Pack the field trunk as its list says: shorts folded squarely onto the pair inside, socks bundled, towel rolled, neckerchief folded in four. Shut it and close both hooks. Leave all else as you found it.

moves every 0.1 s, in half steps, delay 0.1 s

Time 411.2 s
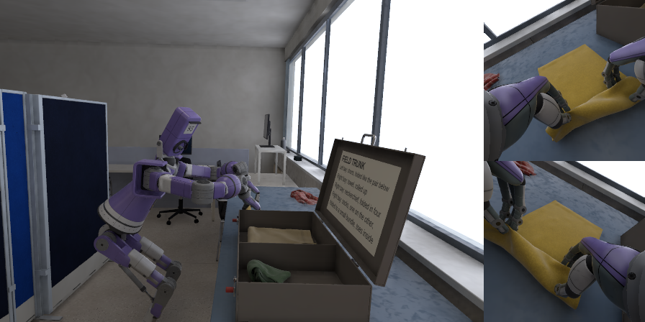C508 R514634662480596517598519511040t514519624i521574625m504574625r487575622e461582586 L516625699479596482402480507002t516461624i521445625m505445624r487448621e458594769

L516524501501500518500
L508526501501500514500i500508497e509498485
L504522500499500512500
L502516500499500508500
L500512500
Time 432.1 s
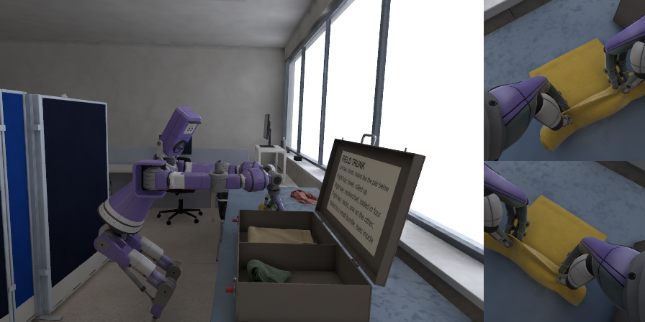C508 R539630662448584516586551511003t517537624i521555625m504556625r487552622e474578623 L541629696454587482411454506007t516466624i521444625m504443625r487447622e472582733

R498496500502500472500t498497500i500504500m500502500 L500496500500500478500i500497500
R500496502502500474500t498497500i500504500m500502500r500503500 L500498502500500478500t499501500i500498500m500497500r500497500
R502496500502500476500t499497500m500502500r500503500 L500498500499500480500i500498500r500498500
R502498498501500480500t499497500m500502500 L502498498499500482500t499502500r500498500
R504498500501500482500t500498500i500502500m500502500r500503500 L504498498499500484500t499502500r500498500
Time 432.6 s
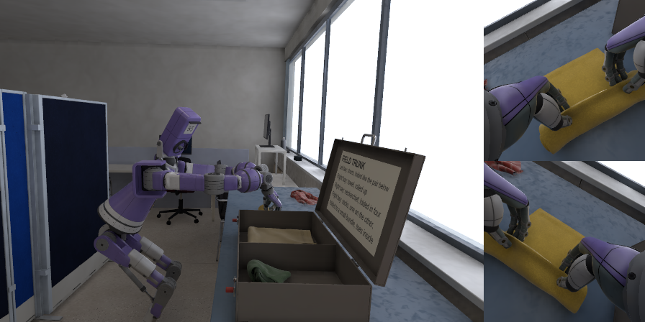C508 R540629662471594516596527511014t515532624i521561625m504561625r487560622e471577606 L541628696473595482404473506014t515467625i521438626m504438626r487439622e469587748

R504498500501500484500 L504498500501500484500t500502500m500499500r500498500
R502498500501500486500t501499500i500502500m500502500r500503500 L502498502501500486500i500499500
R502498500501500484500t500498500i500502500m500502500 L502498500499500484500t500502500i500498500m500498500r500498500
R504496500501500480500t500498500m500502500r500502500 L502498500499500482500t500501500i500499500
R504496500501500480500t500497500i500502500m500503500r500502500 L504496500499500480500t500503500i500497500m500497500r500497500
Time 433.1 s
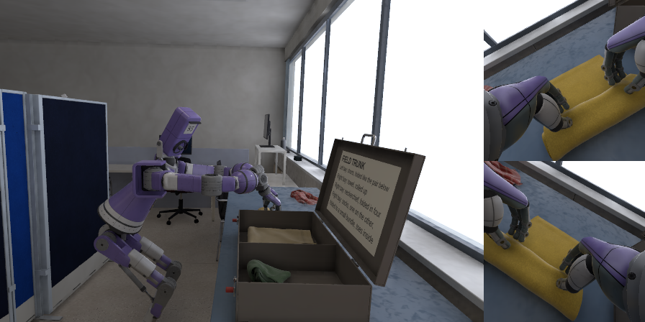C508 R542628662486598517599512511019t515530624i521564625m504564625r487565622e468577600 L543628696487598482401488506018t515470625i521437626m504437626r487436622e467589753

R504496500501500482500i500502500 L504496500501500482500t500501500i500499500m500499500r500499500
R504498500499500484500t500497500i500503500m500503500r500503500 L504498500501500484500t500504500i500496500m500496500r500497500
R504498500499500486500e495496490 L506496500501500486500t500501500i500499500m500499500r500499500
R504496500501500486500t500497500i500503500m500503500r500504500 L506496500499500486500t501504500i500496500m500496500r500496500
R506494500501500488500m500502500r500502500 L504494498499500488500t501501500i500499500m500499500r500499500
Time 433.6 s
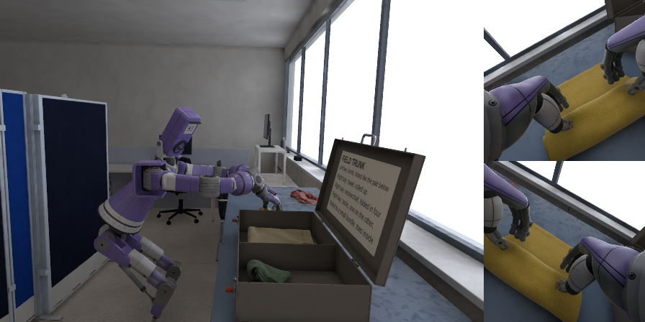C508 R543628662502599517599496511026t515526624i521567625m504567625r487568622e467578596 L545627696503599483400504506025t514473625i521433626m504433626r487433622e464591758

R500488500501500488500t500498500i500502500m500502500r500502500 L498488500501500488500t500503500i500497500m500497500r500497500
R494478500501500488500t500498500i500502500m500502500 L494478500501500488500t500501500i500499500m500499500r500499500
R490472499501500488500r500502500 L490474499501500490500t500503500i500498500m500498500r500497500
R488474499501500490500t500498500 L488474499501500490500t500501500i500499500r500499500
R480482499501500490500i500501500m500501500 L480482501501500488500t500502500i500498500m500498500r500498500
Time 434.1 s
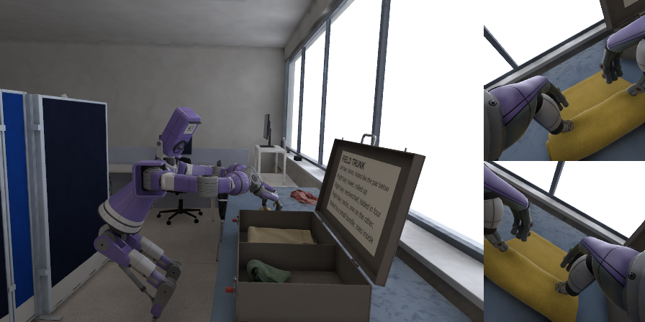C508 R543623662513598517598485511032t515523624i521570625m504571625r487571622e465577592 L544623696514598483401515506031t515476625i521430626m504430626r487430622e463592761

R470490500501500490500 L470490500499500488500i500499500e484500529
R466496500501500488500 L466498500499500490500i500499500
R466496500501500488500t501499500i500501500m500501500r500501500e484500475 L466498498501500490500t500501500
R464498499499500490500 L464500497501500490500t500501500i500499500m500499500r500499500
R464498499499500490500i500501500m500501500 L464498499501500488500
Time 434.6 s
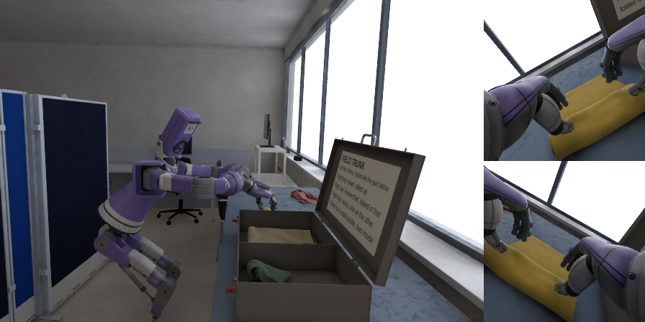C508 R537620662523596518596474511035t515522624i521572625m504572625r487572622e461577586 L537620696524596483403525505034t515478625i521428626m504428626r487428622e459592767

R464498499501500490500t500499500 L466498500501500488500t500501500
R468498498501500490500 L468500500501500490500
R478498500 L478500498
R492500499500500498500
hold
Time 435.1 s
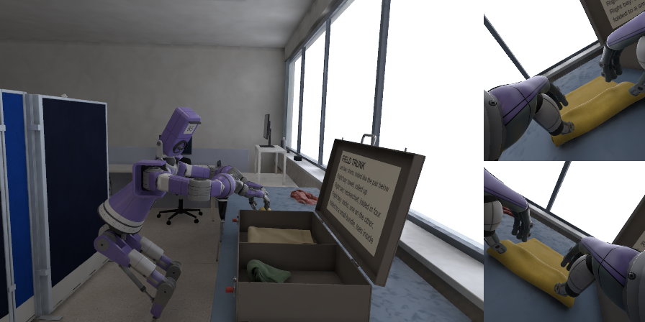C508 R529619662532593518594466511037t515521624i521572625m504573625r487573622e458579582 L529619696533593484406534505036t515479625i521428626m504427626r487427622e456595772

L500500500
hold
R496500502 L496500500 B501500500
R492500501 L494500502 B503500500
R490502501 L490502501 B506500500
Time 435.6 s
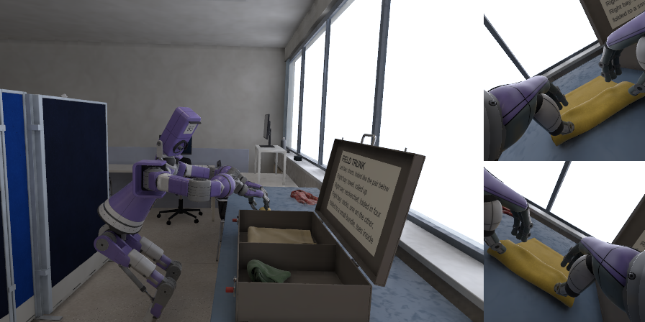C508 R528619662532593518593466511037t515521624i521572625m504573625r487573622e458579582 L529619696532593484406534506036t515479625i521428626m504427626r487427622e456595772

R486502501 L486502501 B508499500
R482500501 L482500501 B510499500
R478500498 L478500500 B511499500
R474500500 L472500500 B513499500
R472502502e494494494 L472502502500500500500 B514499500
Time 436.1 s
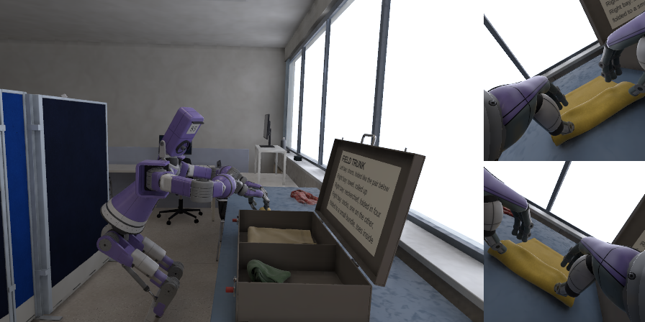C508 R528619662532593518593466510037t515521624i521572625m504573625r487573622e461580580 L529619696532593484406534506036t515479625i521428626m504427626r487427622e459596773

R470500502 L470500500 B516499500
R470500502 L470500500e491498513 B516499500
R470502500 L470500502e493492512 B516499501
R468500500 L468500502 B516499501
R470500502 L472500500 B515499500
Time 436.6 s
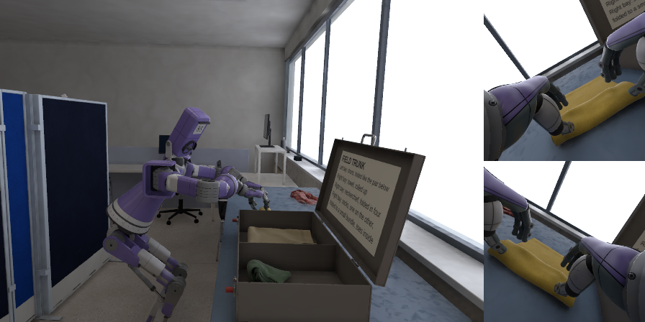C508 R528620662532593518593466511037t515521624i521572625m504573625r487573622e468579578 L529619696533593484406534505036t515479625i521428626m504427626r487427622e464595776

R474500502 L474502500 B514499500
R476500500 L476500502 B512499500
R480500501 L480500503 B510500500
R482500501 L482498501 B509500500
R486498501 L486498499 B507500500
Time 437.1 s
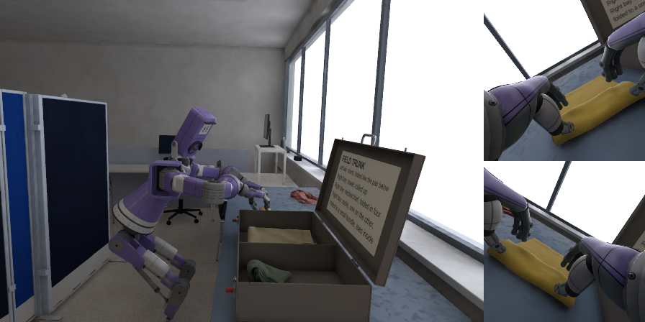C508 R529620662532593518593466511037t515521624i521572625m504573625r487573622e473580576 L530620696533593484406534505036t515479625i521428626m504427626r487427622e469596778

R494500502 L494500500 B504499500
R496500500
hold
hold
hold
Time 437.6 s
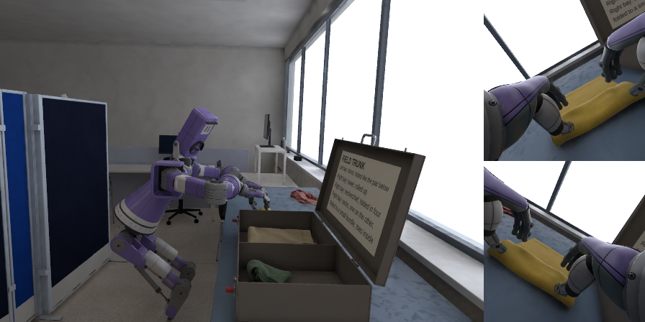C508 R529620662532593518593466511037t515521624i521572625m504573625r487573622e475580576 L529619696532593484406534505036t515479625i521428626m504427626r487427622e471596778

L500500500
hold
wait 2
R504510500500500502500t500498500i500502500m500502500r500502500 L504510502500502506500t500502500i500498500m500498500r500498500
R510518503500500506500t500497500i500503500m500503500r500503500 L506518504499502512500
R512522503499500508500t500496500i500504500m500504500r500504500 L506522504499500510500t500504500i500496500m500496500r500496500
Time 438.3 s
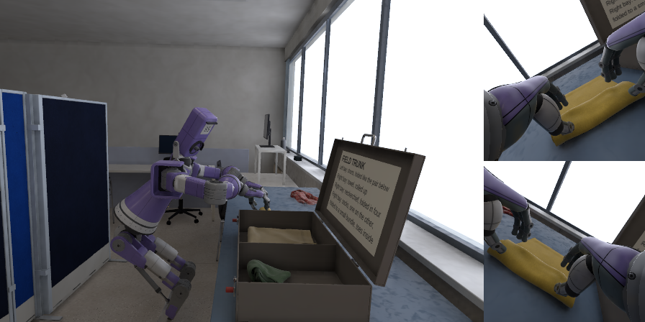C508 R529620662531593518594466511037t515521624i521573625m504573625r487573622e475580576 L530620696531594483406532506037t515479625i521427626m504427626r487427622e471596778

R512522501499500508500t500498500i500502500m500502500 L506522502500500506500t500502500i500499500m500499500r500499500
R510522501501500508500t500496500i500504500m500504500r500504500 L506524498500500504500t500505500i500495500m500495500r500495500
R510522501500500506500 L506524500
R506522500500500496500 L502524500500500494500
R500522500501500488500 L498522500501500486500i500499500r500499500
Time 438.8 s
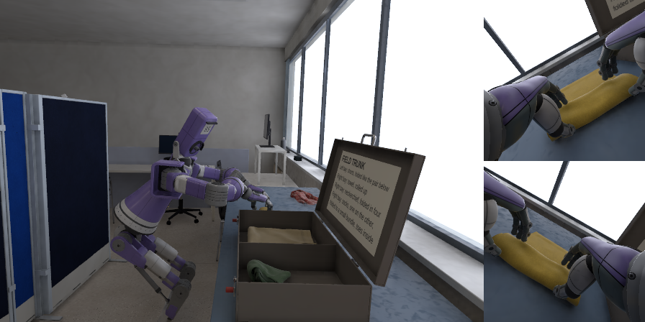C508 R532626662525595518596473511048t515516624i521578625m504579625r487579622e477582578 L531626696525595483404527506048t514484625i521422626m504421626r487421622e470598778

R496524498501500484500t500499500 L496524500501500484500
R496524500501500482500t500499500i500501500m500501500r500501500 L496522500501500482500t501501500i500499500
R496524500499500482500e494522496 L496524500499500482500
R496522500499500482500t500502500i500498500m500498500r500498500 L496522500499500484500t500499500i500501500m500501500r500502500
R496514502501500488500t500505500m500498500r500494500 L498514500501500488500t500494499i500504499m500502499r500506500
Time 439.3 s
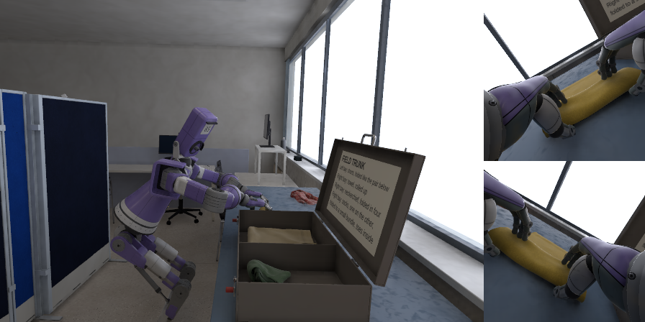C508 R532632662538591518591460511051t515514624i521580625m504580625r487580622e475589577 L531632696539591483409540506051t515486625i521420626m504420626r487420622e467604779

R498506502500500494500t500502500r500498500 L498506500501500492500t500498500i500503500m500503500r500502500
R500502500500500494500t500501500r500495500 L498502500500500494500t500498500m500501500r500505500
R500502500500500494500t500505500i500497500m500498500r500496500 L498502500500500496500t500495500i500503500m500503500r500504500
R498502500500500494500t500504500i500495500m500495500r500497500 L498504500500500496500t500496500i500504500m500505500r500503500
R498502500500500494500t500504500m500495500r500497499 L500502500500500494500i500503500m500502500r500503500e498500502
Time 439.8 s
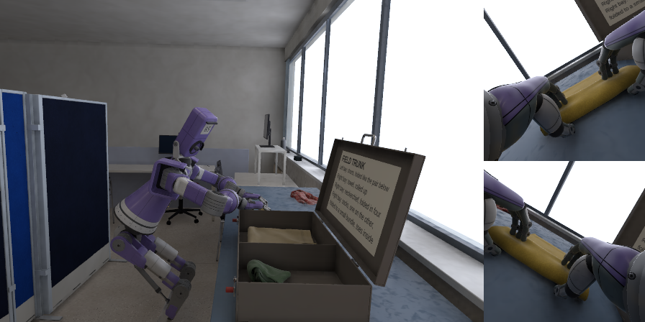C508 R532634662545587518587453511045t515518624i521577625m504578625r487574622e474592577 L531634697545588484412547506044t515482624i521424626m504423625r487426622e465607779

R498502500500500494500t500504500i500496500m500495500 L500502500501500492500t500494499i500505499m500503499r500504500e498500502
R500502500501500492500t500502500i500499500m500499500r500496500 L500502500501500492500t500497500i500504500m500504500r500505500
R500502500501500492500t500507499i500497500m500499500r500496500 L498504500501500492500t500497500i500505500m500505500
R498502500501500492500t501511498i500494499m500497499r500496500 L498502500501500490500t500498500m500504500r500504500
R498502500501500490500t501511498i500494499m500496499 L498502500499500490500t500497500i500505500m500505500
